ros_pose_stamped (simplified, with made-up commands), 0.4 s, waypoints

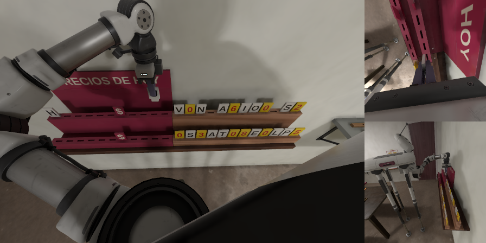R 640 -84 1102, -1 -1 -100, 93 -37 -1, 5. Base. Head -23 52. Camera 239 -29 1429, 56 -24 -79, -39 -92 0
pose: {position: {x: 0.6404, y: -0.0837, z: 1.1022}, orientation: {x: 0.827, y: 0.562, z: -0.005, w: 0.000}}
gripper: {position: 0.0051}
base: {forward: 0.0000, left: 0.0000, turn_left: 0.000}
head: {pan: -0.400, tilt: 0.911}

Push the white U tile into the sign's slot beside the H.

pose: {position: {x: 0.6941, y: 0.0555, z: 1.1023}, orientation: {x: 0.827, y: 0.562, z: -0.005, w: 0.004}}
gripper: {position: 0.0001}
base: {forward: -0.0001, left: -0.0001, turn_left: 0.000}
head: {pan: -0.398, tilt: 0.911}
